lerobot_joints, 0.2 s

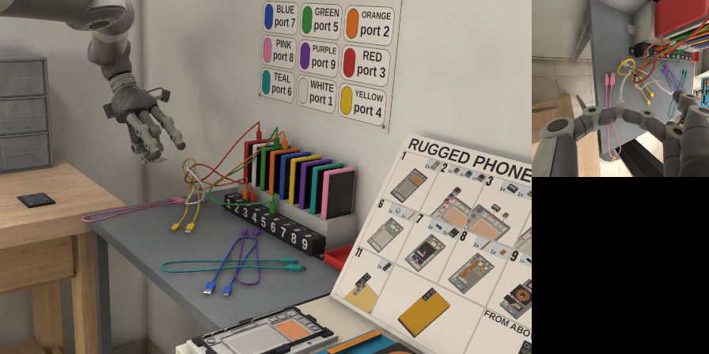R joints 1 91 66 53 126 -120 26, 709 141 107, -3 -54 -84, -38 -77 51, 7, tips 0 -17 159, 30 95 176, 0 13 161, -30 95 177. Torso joints 920. Base. Camera -263 -810 473, 80 53 -29, 56 -83 4
{"j1.pos": 1.0, "j2.pos": 90.9, "j3.pos": 65.8, "j4.pos": 53.2, "j5.pos": 125.9, "j6.pos": -119.8, "j7.pos": 25.6, "grip.pos": 5, "thumb_x.pos": 0.0, "thumb_y.pos": -17.1, "thumb_z.pos": 159.0, "index_x.pos": 30.3, "index_y.pos": 94.8, "index_z.pos": 175.9, "middle_x.pos": 0.0, "middle_y.pos": 13.0, "middle_z.pos": 161.1, "ring_x.pos": -30.3, "ring_y.pos": 94.9, "ring_z.pos": 176.5, "t1.pos": 920.2, "forward.pos": 0.0, "left.pos": 0.0, "turn_left.pos": 0.0}

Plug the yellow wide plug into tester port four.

{"j1.pos": 2.6, "j2.pos": 89.8, "j3.pos": 65.3, "j4.pos": 58.4, "j5.pos": 122.8, "j6.pos": -119.3, "j7.pos": 21.3, "grip.pos": 0, "thumb_x.pos": 0.0, "thumb_y.pos": -8.2, "thumb_z.pos": 153.9, "index_x.pos": 30.3, "index_y.pos": 94.9, "index_z.pos": 175.8, "middle_x.pos": 0.0, "middle_y.pos": 0.0, "middle_z.pos": 153.1, "ring_x.pos": -30.3, "ring_y.pos": 95.2, "ring_z.pos": 176.6, "t1.pos": 920.2, "forward.pos": 0.0, "left.pos": 0.0, "turn_left.pos": 0.0}
